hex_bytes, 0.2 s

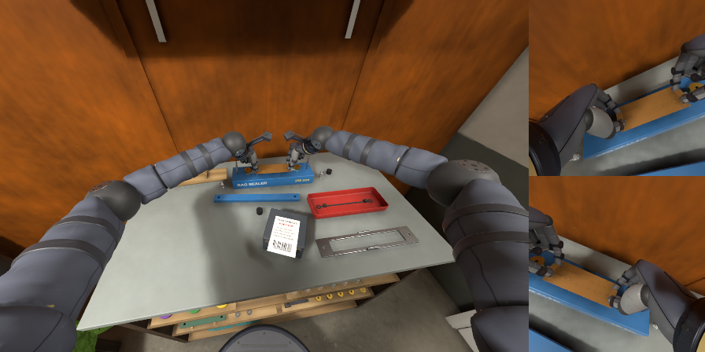R 103 468 571, -28 96 -3, -9 1 100, 4, tips 15 33 124, 16 59 126, 7 45 64, -10 42 56, -22 42 51. L -33 467 556, 30 95 4, 15 -1 -99, 3, tips 15 -34 124, 16 -59 125, 7 -45 63, -10 -43 56, -22 -41 51. Base. Head 0 43. Camera 547, 0 68 73, 100 0 0

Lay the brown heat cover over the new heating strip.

7E87FF84C800800800FFF8008008008008008008008008008008008008008008007E980484C800800800FFF800800800800800800800800800800800800800800800800800800800800
